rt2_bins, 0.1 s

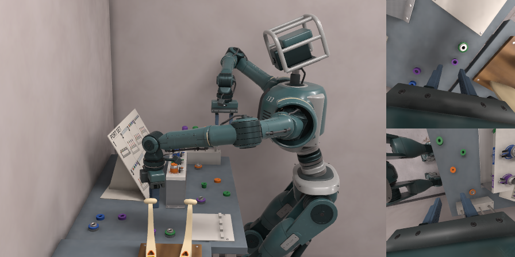R 305 -64 993, -1 0 -100, 99 14 -1, 45. L 492 441 878, 1 -1 -100, -43 90 -1, 39. Base. Camera 189 1678 1525, 14 -95 -29, -99 -15 2

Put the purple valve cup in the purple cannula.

0 128 128 128 128 128 128 150 128 132 117 128 129 131 165 128 128 128
